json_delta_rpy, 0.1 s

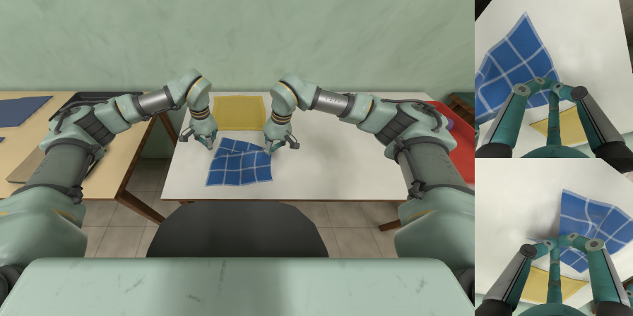R 480 -131 112, 1 0 -100, 8 100 0, 4, tips 0 -2 148, 13 7 142, -9 8 148. L 500 116 111, 0 0 -100, 8 100 0, 3, tips 0 0 146, 9 -6 147, -15 -9 142. Base. Head 0 54. Camera 99 0 588, 58 0 -82, 0 -100 0

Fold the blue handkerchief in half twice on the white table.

{"right": {"position": {"x": -0.1, "y": 0.8, "z": 10.9}}, "left": {"position": {"x": -0.7, "y": 0.0, "z": 10.5}, "grip": 0.00, "thumb": {"thumb_x": 0.0, "thumb_y": 5.3, "thumb_z": 3.8}, "index": {"index_x": 6.9, "index_y": -3.7, "index_z": 4.2}, "middle": {"middle_x": -6.4, "middle_y": -4.1, "middle_z": 3.5}}}
